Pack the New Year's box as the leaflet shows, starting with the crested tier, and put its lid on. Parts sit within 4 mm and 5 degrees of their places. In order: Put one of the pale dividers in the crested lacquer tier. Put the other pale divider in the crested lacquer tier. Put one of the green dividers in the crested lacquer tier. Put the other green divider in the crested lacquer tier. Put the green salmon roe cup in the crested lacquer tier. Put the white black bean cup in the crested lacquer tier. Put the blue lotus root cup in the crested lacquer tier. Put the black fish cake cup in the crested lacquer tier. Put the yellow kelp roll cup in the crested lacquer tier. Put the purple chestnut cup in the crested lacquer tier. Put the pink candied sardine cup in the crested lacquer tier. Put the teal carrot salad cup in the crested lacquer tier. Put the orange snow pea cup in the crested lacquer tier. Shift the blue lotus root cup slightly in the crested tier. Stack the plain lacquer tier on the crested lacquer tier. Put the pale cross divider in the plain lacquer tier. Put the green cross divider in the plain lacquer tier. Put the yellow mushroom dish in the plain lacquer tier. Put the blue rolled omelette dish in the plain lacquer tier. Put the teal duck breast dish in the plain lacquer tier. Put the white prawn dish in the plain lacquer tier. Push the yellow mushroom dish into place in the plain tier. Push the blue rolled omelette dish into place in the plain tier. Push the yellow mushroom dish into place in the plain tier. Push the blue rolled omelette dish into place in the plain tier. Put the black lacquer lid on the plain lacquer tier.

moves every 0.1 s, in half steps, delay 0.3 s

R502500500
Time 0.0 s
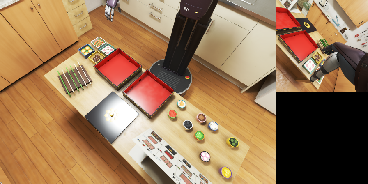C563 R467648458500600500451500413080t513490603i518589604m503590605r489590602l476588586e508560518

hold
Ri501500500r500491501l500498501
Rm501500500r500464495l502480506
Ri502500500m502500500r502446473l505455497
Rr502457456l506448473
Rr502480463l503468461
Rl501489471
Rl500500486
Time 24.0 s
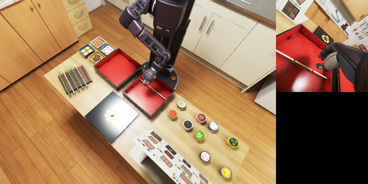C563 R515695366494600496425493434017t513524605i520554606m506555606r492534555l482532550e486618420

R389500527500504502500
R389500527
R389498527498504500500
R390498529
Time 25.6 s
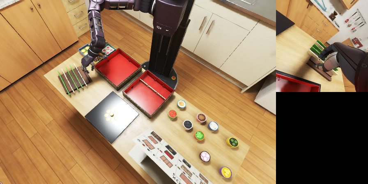C563 R420694388493600496419492442017t513524605i520554606m506555606r492534555l482532550e440634469

R467532509
R489520504
hold
R504500499
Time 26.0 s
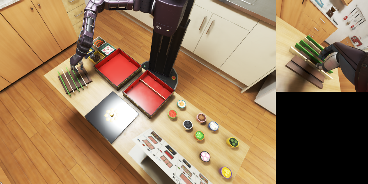C563 R405699391493600495418492443017t513524605i520554606m506555606r492534555l482532550e439638470

hold
hold
R502498502
hold
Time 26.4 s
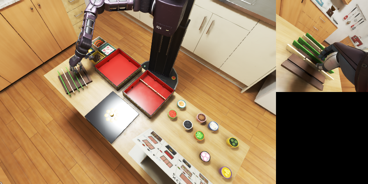C563 R404701391493600495418491443017t513524605i520554606m506555606r492534555l482532550e439638470

R504496501
hold
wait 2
R502512502
R502524502500502500500
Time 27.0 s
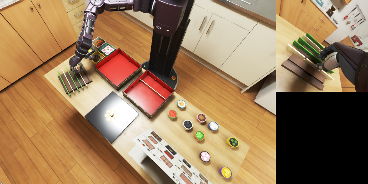C563 R404701391493600495418491443017t513524605i520554606m506555606r492534555l482532550e439638470

R504534499
R504540499
R504536501
R502528502
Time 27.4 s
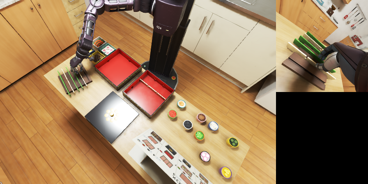C563 R404707391493600495418492444017t513524605i520554606m506555606r492534555l482532550e439640469

R502514502
hold
hold
hold
